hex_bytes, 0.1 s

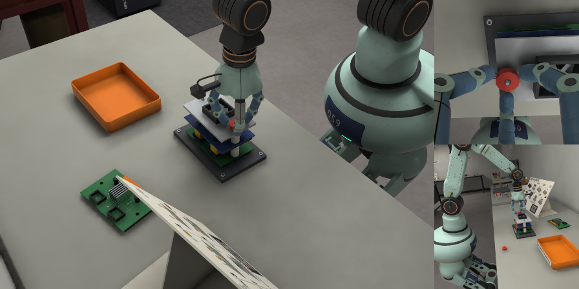R 36 614 687, -1 100 0, -7 0 100, 32, tips 0 -24 146, 21 12 146, -21 12 147. Base. Camera 732, 0 70 71, 100 0 0

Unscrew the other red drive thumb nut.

800800800800800800D73800800800800800800800800800800800800
